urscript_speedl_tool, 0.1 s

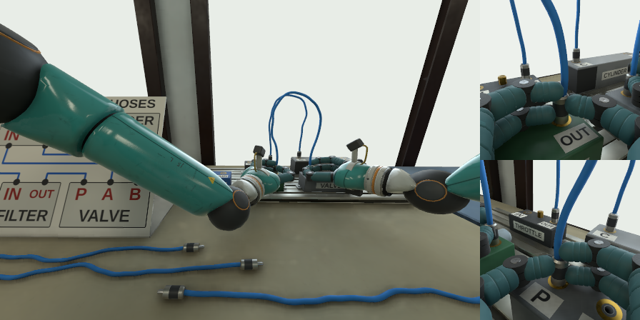R 194 150 440, -54 10 84, 82 -14 55, 4, tips 0 -12 128, 12 7 130, -12 11 130. L 102 150 440, 51 -2 86, 86 5 -51, 4, tips 0 13 130, 12 -5 130, -12 -11 131. Base. Camera 232, 0 29 96, 100 0 0

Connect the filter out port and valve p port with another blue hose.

speedl(in_tool([0.000, 0.000, 0.000, 0.00, 0.00, 0.00]), a=5) # right
rq_move(255) # right
set_thumb([0.000, -0.072, 0.034]) # right
set_index([0.000, 0.080, 0.025]) # right
set_middle([0.000, 0.069, 0.023]) # right
speedl(in_tool([0.000, 0.000, 0.000, 0.00, 0.00, 0.00]), a=5) # left
rq_move(255) # left
set_thumb([0.000, 0.080, 0.040]) # left
set_index([0.000, -0.085, 0.025]) # left
set_middle([0.000, -0.075, 0.025]) # left
set_base([0.000, 0.000, 0.00])
